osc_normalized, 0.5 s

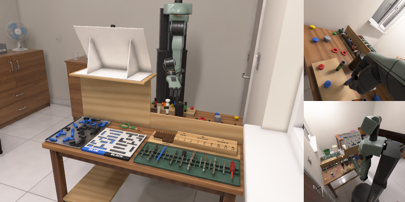R 458 -86 89, 0 0 -100, 100 5 0, 2, tips 19 40 148, 22 70 150, 8 52 81, -13 49 72. Base. Camera 1927 -451 642, -93 13 -35, 13 99 2

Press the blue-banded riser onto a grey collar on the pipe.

[0.336, 0.159, 0.419, 0.000, 0.000, 0.000, 1.00, 0.000, 0.000, 0.000, 0.000, 0.000, 0.000, 0.001, 0.005, -0.026, 0.000, 0.007, -0.019, 0.000, 0.000, 0.000]
